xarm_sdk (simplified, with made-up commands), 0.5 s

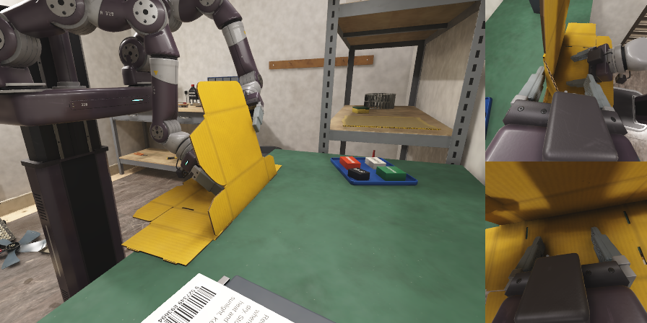R 490 21 881, 82 5 -57, 5 -100 0, 94. L 485 109 1006, 23 -81 -54, -96 -11 -24, 78. Base. Camera 796 -506 1126, -43 85 -29, 90 44 -2
right.set_servo_cartesian([489.9, 21.1, 880.9, -180.0, -55.1, 3.1])
right.set_gripper_position(846)
left.set_servo_cartesian([484.8, 108.8, 1006.4, -155.5, -53.8, -103.7])
left.set_gripper_position(702)
base.move(0.0, 0.0, 0.0)

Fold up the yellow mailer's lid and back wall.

right.set_servo_cartesian([488.4, 18.9, 871.5, -180.5, -53.5, 3.6])
left.set_servo_cartesian([534.9, 101.5, 1019.4, -187.8, -61.4, -65.5])
left.set_gripper_position(701)
